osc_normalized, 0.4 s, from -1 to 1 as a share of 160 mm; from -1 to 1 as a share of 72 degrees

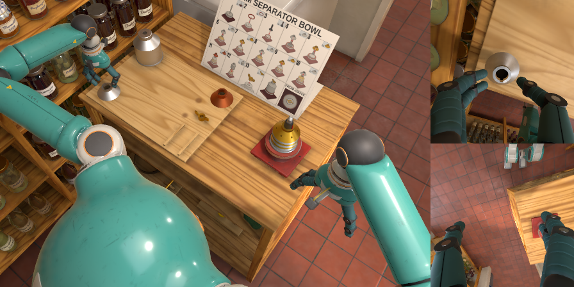R 386 -195 1075, 0 0 -100, 0 100 0, 126, tips 0 -75 146, 12 74 147, -12 74 147. L 259 607 866, 0 0 -100, 55 -83 0, 50, tips 0 34 145, 12 -33 146, -12 -33 147. Base. Camera 16 -271 1814, 34 40 -85, 77 -64 0

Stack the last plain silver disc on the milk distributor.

[0.000, 0.000, 0.000, 0.000, 0.000, 0.000, -1.00, 0.000, 0.000, 0.000, 0.000, 0.000, 0.000, 0.000, 0.000, 0.000, 0.001, 0.000, -0.118, 0.000, 0.000, 0.000, 0.47, 0.000, -0.039, 0.000, 0.000, 0.037, 0.001, 0.000, 0.045, 0.000, 0.000, 0.000, 0.000]
